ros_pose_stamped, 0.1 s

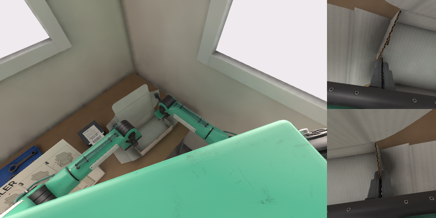R 572 -159 850, 25 11 -96, 43 -90 1, 3. L 438 50 847, -1 0 -100, 45 -89 0, 2. Base. Camera 120 -23 1654, 52 -18 -84, -32 -95 0
right_pose: {position: {x: 0.5720, y: -0.1592, z: 0.8497}, orientation: {x: -0.966, y: -0.222, z: -0.133, w: 0.024}}
right_gripper: {position: 0.0028}
left_pose: {position: {x: 0.4381, y: 0.0501, z: 0.8470}, orientation: {x: -0.973, y: -0.229, z: 0.003, w: 0.001}}
left_gripper: {position: 0.0024}
base: {forward: 0.0000, left: 0.0000, turn_left: 0.000}

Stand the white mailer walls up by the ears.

right_pose: {position: {x: 0.5705, y: -0.1576, z: 0.8428}, orientation: {x: -0.965, y: -0.230, z: -0.127, w: 0.024}}
right_gripper: {position: 0.0000}
left_pose: {position: {x: 0.4392, y: 0.0507, z: 0.8463}, orientation: {x: -0.972, y: -0.234, z: 0.000, w: -0.001}}
left_gripper: {position: 0.0224}
base: {forward: 0.0001, left: -0.0001, turn_left: 0.000}
